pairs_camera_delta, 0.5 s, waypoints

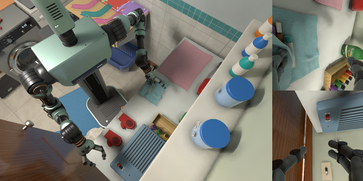R -207 385 857, 49 78 38, 76 -60 24, 45, tips 0 -32 145, 12 31 146, -12 30 146. L 157 -42 1179, 50 66 56, 59 21 -78, 126, tips 0 73 145, 12 -72 146, -12 -72 146. Base. Camera 2033, 0 -37 -93

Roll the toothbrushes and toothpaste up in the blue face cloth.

R: position x=+0 y=+0 z=+0 rotation rx=+0.0 ry=+0.1 rz=+0.0 grip=+1 thumb thumb_x=+0 thumb_y=+0 thumb_z=+0 index index_x=+0 index_y=+0 index_z=+0 middle middle_x=+0 middle_y=+1 middle_z=+0 | L: position x=+31 y=+27 z=-1 rotation rx=+3.9 ry=-4.3 rz=+1.7 grip=-1 thumb thumb_x=+0 thumb_y=-1 thumb_z=+0 index index_x=+0 index_y=+1 index_z=+0 middle middle_x=+0 middle_y=+1 middle_z=+0 | base forward=+0 left=+0 turn_left=+0.0
